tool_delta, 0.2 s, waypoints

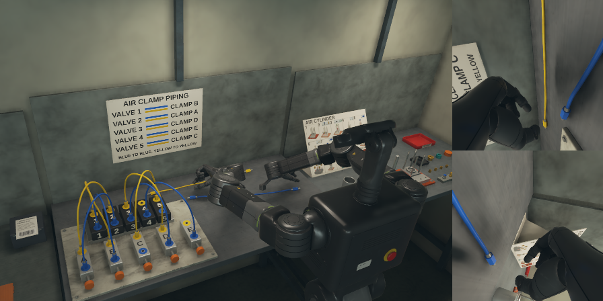R 382 1034 1495, 82 56 15, -18 0 98, 12, tips 15 28 124, 15 66 125, 7 43 74, -10 40 66, -22 39 60. L -80 1034 1407, -81 56 -16, 19 0 -98, 12, tips 15 -28 125, 15 -67 125, 6 -43 74, -10 -40 66, -22 -39 60. Base. Camera 1110, 3 52 86, 100 -5 0

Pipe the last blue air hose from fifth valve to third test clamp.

R499499500500500500501t500499500i500501500m500500500r500500500l500500500 L500501499500500500501t500500500i501501500m500500500r500500500l500500500 B500500500
